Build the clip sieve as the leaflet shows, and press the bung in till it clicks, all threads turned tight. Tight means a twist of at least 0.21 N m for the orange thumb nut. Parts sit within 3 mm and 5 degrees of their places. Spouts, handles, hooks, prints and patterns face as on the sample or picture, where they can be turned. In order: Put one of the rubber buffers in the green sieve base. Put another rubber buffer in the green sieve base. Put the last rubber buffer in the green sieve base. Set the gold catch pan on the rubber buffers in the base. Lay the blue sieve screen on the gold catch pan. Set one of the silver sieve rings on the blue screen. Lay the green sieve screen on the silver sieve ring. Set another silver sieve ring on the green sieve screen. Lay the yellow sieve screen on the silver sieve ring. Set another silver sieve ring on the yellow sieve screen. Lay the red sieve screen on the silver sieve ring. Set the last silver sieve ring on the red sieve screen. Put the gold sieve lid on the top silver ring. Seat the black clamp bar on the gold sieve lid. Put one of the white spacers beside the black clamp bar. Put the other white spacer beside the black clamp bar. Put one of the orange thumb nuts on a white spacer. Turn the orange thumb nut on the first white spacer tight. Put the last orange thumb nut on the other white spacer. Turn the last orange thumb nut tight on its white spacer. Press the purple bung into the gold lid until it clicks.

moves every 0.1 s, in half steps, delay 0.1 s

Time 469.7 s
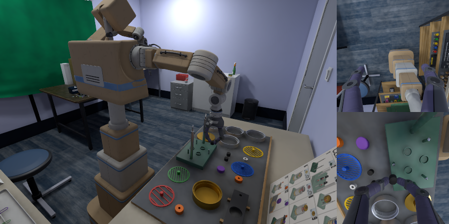C522 R557620443500600500425500566014t500485645i500515646e530519409 L448558602500600500581500441126t500575646i500426647e394474594

R447484525500506500500
R435484529500506500500
R435490527502506500500
R439498517500506500500
R438510507
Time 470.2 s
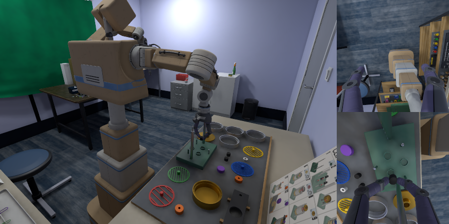C522 R543617450500600500429500570014t500485645i500515646e528518408 L448558602500600500581500441126t500575646i500426647e394474594

R444520501
R460526498502498502500
R478528497
R490524497
R496514498
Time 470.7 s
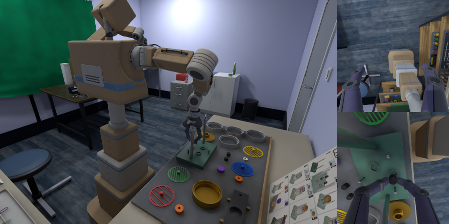C522 R532624450500600500429500570014t500485645i500515646e530518409 L448558602500600500581500441126t500575646i500426647e394474594

R498506500
hold
hold
hold
R498510502500500498500t500518492i500473487
R498524502t500520491i500471485
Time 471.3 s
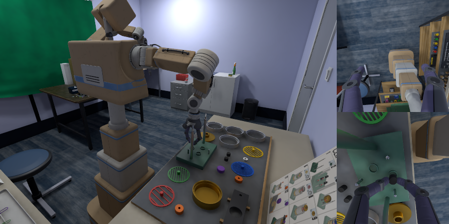C522 R532626450500600500429500570014t500485645i500515646e530519410 L448558602500600500581500441126t500575646i500426647e394474594

R500526500i500470484
R498518500500498500500
R496508500
hold
R498500498
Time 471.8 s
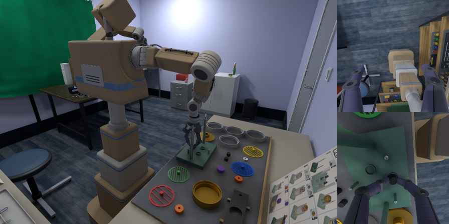C522 R533632451500600500428500570013t500485645i500515646e534520414 L448558602500600500581500441126t500575646i500426647e394474594

hold
Rt500515493i500477489
R496496500t500505498i500492497
R496492500t500499500i500501500
R498480498t500497500i500503500
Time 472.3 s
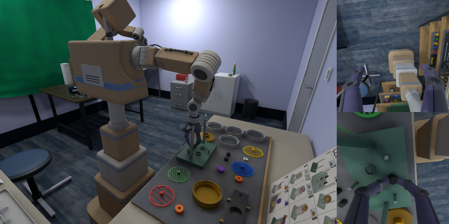C522 R532632451500600500428500570015t500484646i500515646e534520414 L448558602500600500581500441126t500575646i500426647e394474594

R498468500t500497500i500503500
R496474500
Rt500498500i500502500
hold
Rt500499500i500501500
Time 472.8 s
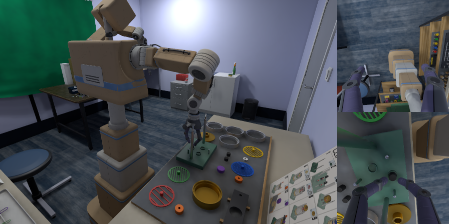C522 R532627451500600500428500570022t500480646i500519646e532519411 L447558602500600500581500441126t500575646i500426647e394474594

Rt500504500i500496500
hold
Rt500504500
Rt500504500i500496500
Rt500504500i500496500
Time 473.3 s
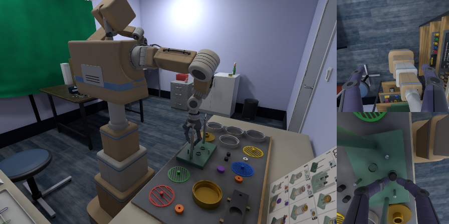C522 R532627451500600500428500570014t500484646i500516646e532519411 L448558602500600500581500441126t500575646i500426647e394474594

Rt500504500i500496500
Rt500504500i500496500
Rt500504500i500496500
Rt500504500i500496500
Rt500504500i500496500
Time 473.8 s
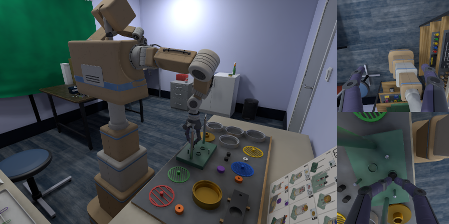C522 R532627451500600500428500570001t500492646i500509646e532519411 L448558602500600500581500441126t500575646i500426647e394474594

R498498498t500504500i500496500
R498502498t500501500i500499500
R498506500t500508496i500487494
R498510500t500512494i500482491
R498510500t500513493i500479489
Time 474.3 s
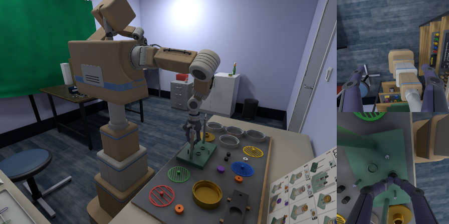C522 R533629451500600500428500570000t500495645i500506646e533519412 L448558602500600500581500441126t500575646i500426647e394474594

R496512498t500522487i500468479
R498514498t500528481i500460469
R498514498
Ri500460470
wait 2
R496498500t500523485i500464475e506496506
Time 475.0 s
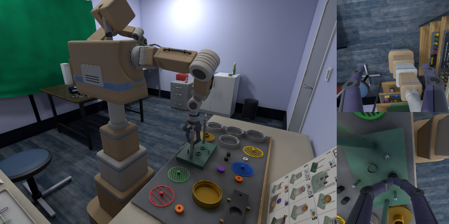C522 R533629451501600500428501570000t500496644i500506645e533519413 L447558602500600500581500441126t500575646i500426647e394474594

R498480500500502500500t500507495i500483490e498492496
R504462498500508500500t500487501i500509500e485490483
R512450495500514500500t500480502i500518502e481488475
R526446493500522500500e481488477
R539450486500530500500i500513502e483490483
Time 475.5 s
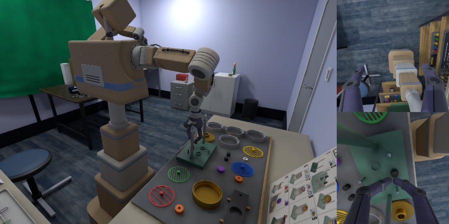C522 R534623450500600500432500574010t500485645i500511645e530517409 L448558602500600500581500441126t500575646i500426647e394474594

R557458479500534500500
R569468472500536500500
R578480468500538498500
R582494464500536498500
R580510462500536500500
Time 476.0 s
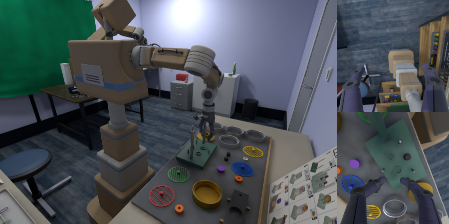C522 R551614444500600500459500591032t500475646i500524647e526515406 L448558602500600500581500441126t500575646i500426647e394474595

R574526464500536500500
R568538464498536498500
R556544467498532498500
R541542474500524498500
R527534481500516496500
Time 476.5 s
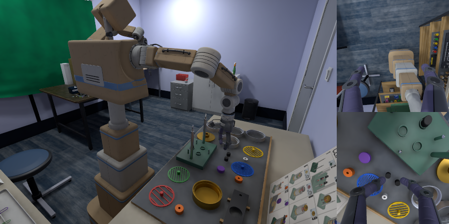C522 R571622435499600500491500600032t500475646i500524647e534517414 L448558602500600500581500441126t500575646i500426647e394474595

R511524489
R502514496498502498500
R498506500
R496500500
hold
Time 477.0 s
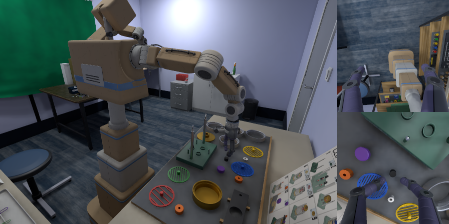C522 R575629432500600500498500600032t500475646i500524647e538520419 L448558602500600500581500441126t500575646i500426647e393474595

hold
R498508500
R498520498502502500500
R496526498
R496528500
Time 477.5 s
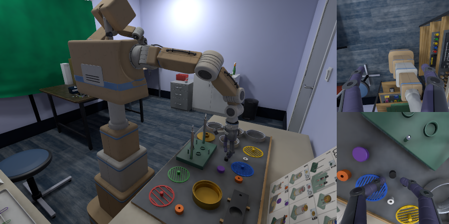C522 R575632432500600500499500600032t500475646i500524647e538520420 L448558602500600500581500441126t500575646i500426647e394474595

R496524500
R498516498
R496506500
hold
hold
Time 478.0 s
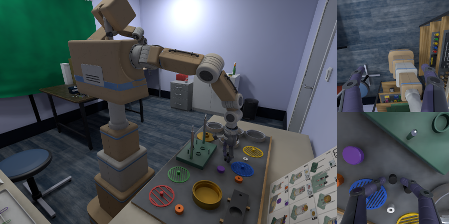C522 R575638432500600500499500600032t500475646i500524647e540523424 L448558602500600500581500441126t500575646i500426647e394474595

R498496500
Rt500505500i500494500
hold
Rt500505500i500494500
Rt500505500i500494500
Rt500505500i500494500
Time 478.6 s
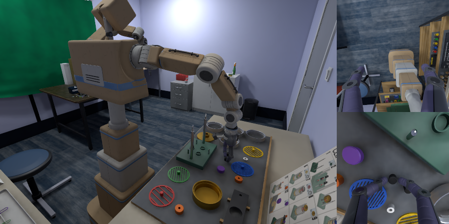C522 R575638432500600500499500600022t500480646i500519647e540523424 L448558602500600500581500441126t500575646i500426647e394474595

Rt500505500i500494500
Rt500503499i500494498
Rt500508496i500487494
Rt500512494i500480490
Rt500513494
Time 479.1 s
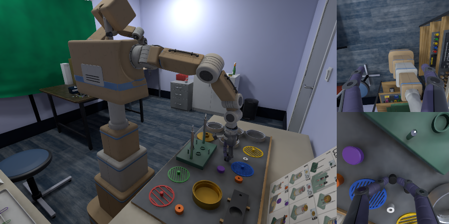C522 R575638432500600500499500600015t500483646i500515647e540523424 L448558602500600500581500441126t500575646i500426647e394474595

R496494500t500514495i500481492
R494482500
R488466501
R470450506500502500500
R452440511500504500500e465480448
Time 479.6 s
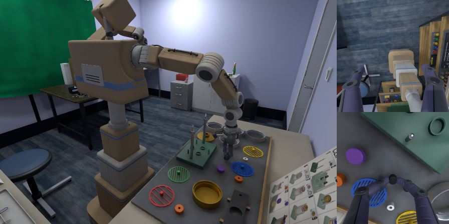C522 R574634432500600500499500600014t500484646i500515647e539521421 L448558602500600500581500441126t500575646i500426647e394474595

R435436515500506500500e455482442
R419440518500508500500
R411452519500506502500
R407466517500504502500
R414490511500498502500
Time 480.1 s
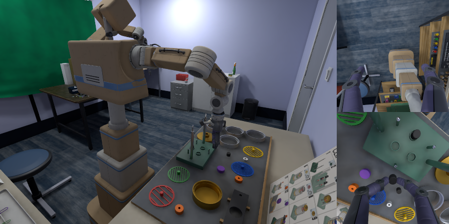C522 R556620436501600500504500600014t500484646i500515647e526515406 L447558602500600500581500441126t500575646i500426647e394474595

R424510506500494502500
R444526501500492502500
R466532498502492500500e504510502
R484526497e504512502
R494516498500498500500
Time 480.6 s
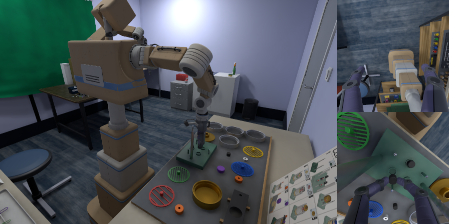C522 R540623438501600500500500600014t500484646i500515647e523515403 L448558602500600500581500441126t500575646i500426647e394474594

hold
hold
hold
R498512500t500516493i500477489
R498524500t500520490i500471484
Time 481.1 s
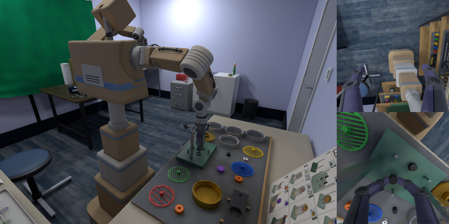C522 R539626438500600500499500600014t500484646i500515647e523516403 L448558602500600500581500441126t500575646i500426647e394474594

R500526500t500521490i500470484
R498520500t500521490i500469484
R496510498
hold
hold
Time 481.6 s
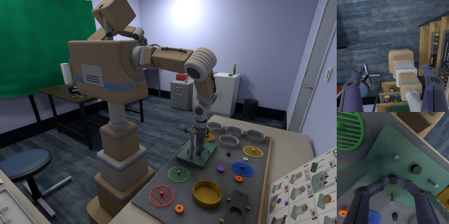C522 R539632438500600500499500600013t500485645i500514646e527517406 L448558602500600500581500441126t500575646i500426647e394474594

hold
R498496498t500511496i500483494
R498492498t500499500i500499500
R498480498t500498500i500502500
R498470498t500496499i500503499
R496476500t500497500i500503499
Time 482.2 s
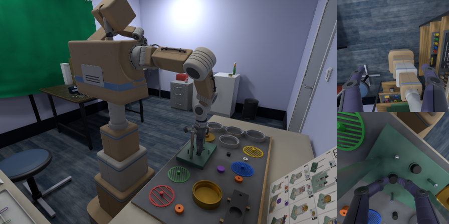C522 R540630438500600500499500600017t500483646i500517647e526517406 L448558602500600500581500441126t500575646i500426647e394474594

Ri500504500
R498496500
Rt500499500
Rt500505500i500495500
Ri500495500
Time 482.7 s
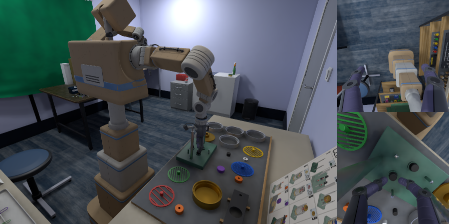C522 R540627438500600500499500600023t500480646i500520647e524516404 L448558602500600500581500441126t500575646i500426647e394474594

Ri500495500
Rt500504500i500495500
Rt500504500i500495500
Rt500504500i500495500
Rt500504500i500495500
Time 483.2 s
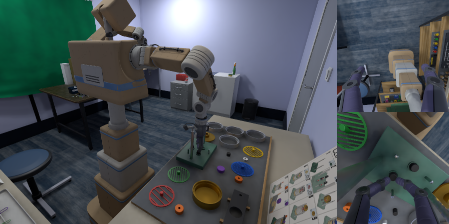C522 R539627437500600500499500600009t500487646i500513647e524516404 L448558602500600500581500441126t500575646i500426647e394474594

Rt500504500i500495500
Rt500504500i500495500
Rt500504500i500495500
Rt500507497i500489495
R498502500t500518491i500474485
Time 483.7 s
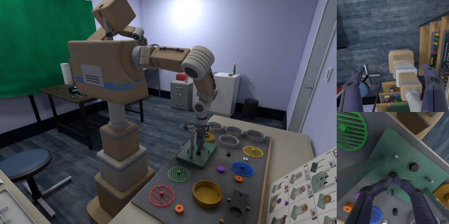C522 R539627438500600500499500600000t500493646i500507647e524516404 L448558602500600500581500441126t500575646i500426647e394474594

R498506500t500513494i500480490
R498508500t500506498i500491496
R496510498t500501499i500496498
R496514498t500512493i500480489
R498516498500500502500t500523486i500466477
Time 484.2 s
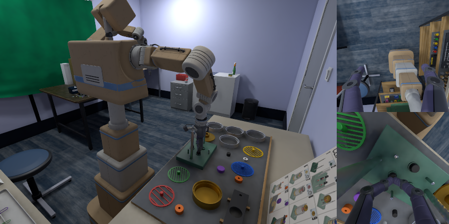C522 R539629438501600500499500600000t500494645i500505646e526516405 L447558602500600500581500441126t500575646i500426647e394474594

Rt500529481i500459468
Ri500459469
Rt500528482
Ri500460470
R496510498t500527483
R496498498t500518490i500472482
R498482498500502500500t500497498i500497496
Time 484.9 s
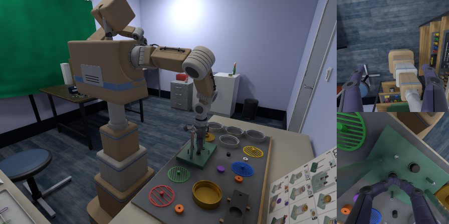C522 R540629438500600500499500600000t500495644i500504645e526516406 L447558602500600500581500441126t500575646i500426647e394474594

R504462502500508500500t500483502i500517501
R510450503500514500500t500482502i500519502
R521448509500522500500
R539450510500530500500i500509501
R561456511500536500500
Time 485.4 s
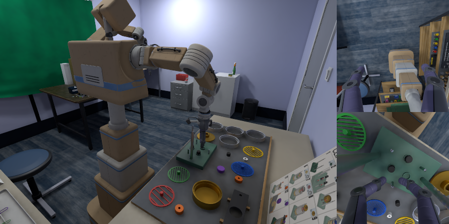C522 R544619439500600500512500599029t500476646i500522647e523514403 L447558602500600500581500441126t500575646i500426647e394474594

R579464510500538500500
R585480508500536500500
R582494506500536500500
R582510506500536498500
R580524506498536498500
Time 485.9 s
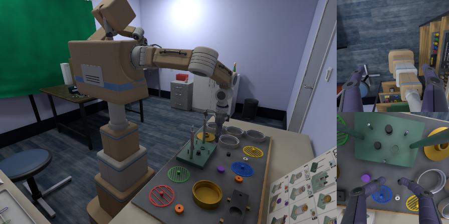C522 R566614441499600501546500589032t500475646i500524647e530516409 L448558602500600500581500441126t500575646i500426647e394474594

R566536502498534498500
R548544501500530498500
R532546500500524498500
R518538499500516498500
R506526500500508498500
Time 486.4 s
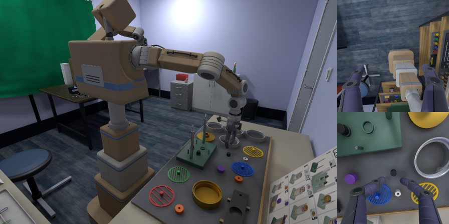C522 R581626442499600501569500572032t500475646i500524647e541522425 L448558602500600500581500441126t500575646i500426647e393474594

R498516498
R496506498
hold
hold
R496508498500500498500
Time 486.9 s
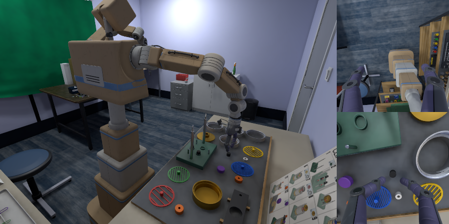C522 R581629442499600500570500571032t500475646i500524647e542523427 L448558602500600500581500441126t500575646i500426647e393474594

R494520498
R494528498
R496528498
R498524498
R496516500
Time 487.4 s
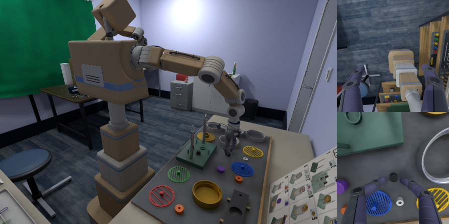C522 R581637442500600500570500571032t500475646i500524647e543526430 L448558602500600500581500441126t500575646i500426647e393474594

R496506498
hold
hold
Rt500505500i500495500
hold
Rt500505500i500495500
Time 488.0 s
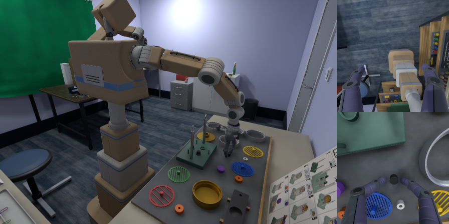C522 R581638441500600500570500571030t500477646i500523647e543527430 L448558602500600500581500441126t500575646i500426647e393474594

Rt500505500i500495500
Rt500505500i500495500
Rt500505500i500495500
Rt500502499i500497499
Rt500507497i500490496
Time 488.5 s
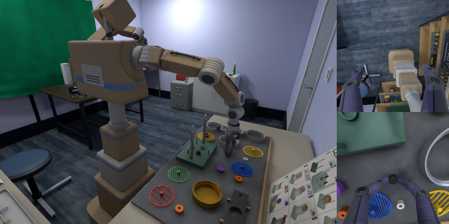C522 R581638441500600500570500571017t500484647i500517647e543527430 L448558602500600500581500441126t500575646i500426647e393474594

Rt500511495i500483493
Rt500513495i500481492
R496494500t500513495i500481492
R490480499500502500500
R482464497500504500500
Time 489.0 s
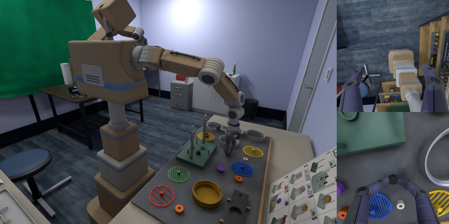C522 R581638441500600500570500571014t500485646i500516646e543527430 L448558602500600500581500441126t500575646i500426647e393474594

R466448492500510500500
R447436489500514500500
R427432488500516500500
R411434493500518500500e448470431
R406450505500520502500e455484444
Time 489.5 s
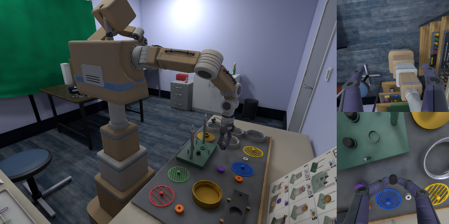C522 R568623439501600500578499563014t500485646i500516646e532516412 L448558602500600500581500441126t500575646i500426647e393474594

R407468519500520502500e464494462
R424492536500520502500
R442514547500520502500
R464530542500518502500
R481536527500514502500
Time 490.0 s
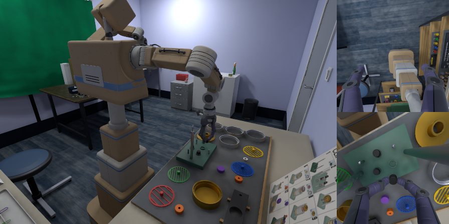C522 R549619446501600500587499549014t500485646i500516646e529516409 L447558602500600500581500441126t500575646i500426647e394474594

R491528513
R494518502
hold
hold
hold
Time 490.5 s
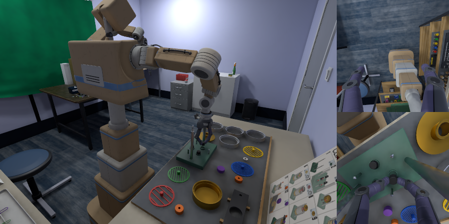C522 R547626450500600500590500543014t500485646i500516646e533518413 L448558602500600500581500441126t500575646i500426647e394474594

R498498500
hold
Rt500515494i500478490
R496510500t500519491i500471485
R496522500t500520490i500470484
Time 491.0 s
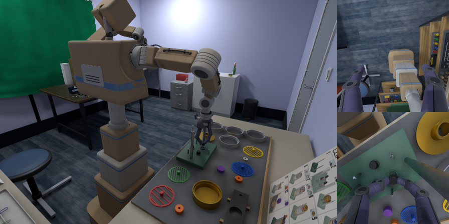C522 R547627450500600500590500543013t500486646i500516646e534518413 L448558602500600500581500441126t500575646i500426647e394474594

R498524500t500520490i500469484
R498518500
R496510498
hold
hold
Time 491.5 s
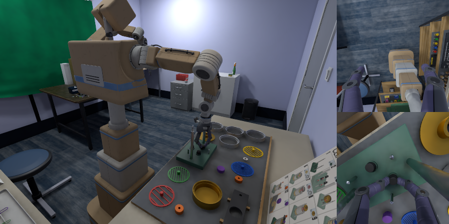C522 R547632450500600500590500543013t500486645i500515646e536519416 L448558602500600500581500441126t500575646i500426647e394474594

R498500500
Rt500515493i500476489
R498496500t500505498i500492497
R498492500t500499500i500501500
R498478500t500497500i500503500
R498466500t500497500i500503500
R496474500
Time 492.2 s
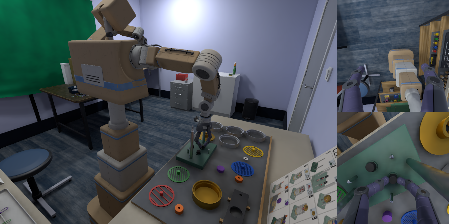C522 R547630450500600500590500543018t500483646i500517646e535519416 L448558602500600500581500441126t500575646i500426647e394474594

Rt500498500
Rt500498500i500501500
Rt500498500i500501500
Rt500504500i500496500
hold
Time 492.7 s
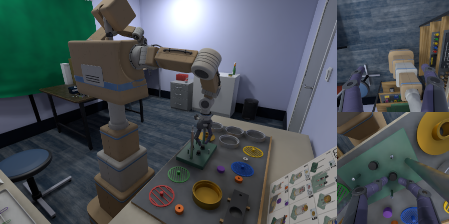C522 R547628450500600500590500543023t500480646i500520646e534518414 L448558602500600500581500441126t500575646i500426647e394474594

Ri500496500
Rt500504500i500496500
Rt500504500i500496500
Rt500504500i500496500
Rt500504500i500496500
